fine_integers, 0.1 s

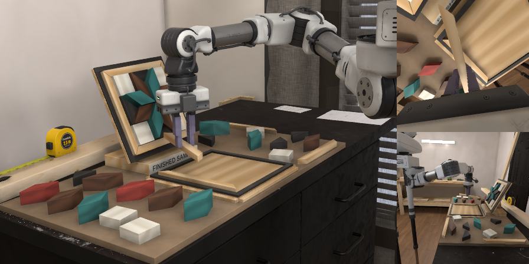R 653 138 126, 0 0 -100, -52 -86 0, 18. Base. Camera -95 1076 460, 58 -77 -25, -80 -59 -4
65312,13758,12613,30222,-8429,-26,1810,0,0,0

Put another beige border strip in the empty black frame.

66051,11663,12413,29422,-10903,-31,1030,-2,1,1
